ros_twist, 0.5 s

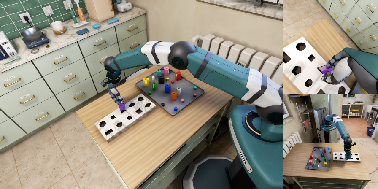R 655 -284 857, -38 40 -84, 63 -55 -54, 24, tips 15 18 125, 22 58 126, 4 57 126. Base. Camera 438 335 1550, 9 -69 -72, -100 -4 -9

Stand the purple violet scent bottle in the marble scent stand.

twist: {linear: {x: 0.001, y: 0.003, z: -0.003}, angular: {x: 0.00, y: 0.00, z: 0.00}}
gripper: {position: 0.010}
thumb: {thumb_x: 0.000, thumb_y: 0.000, thumb_z: 0.000}
index: {index_x: 0.000, index_y: 0.000, index_z: 0.000}
middle: {middle_x: 0.000, middle_y: 0.000, middle_z: 0.000}
cmd_vel: {linear: {x: 0.000, y: 0.000}, angular: {z: 0.000}}
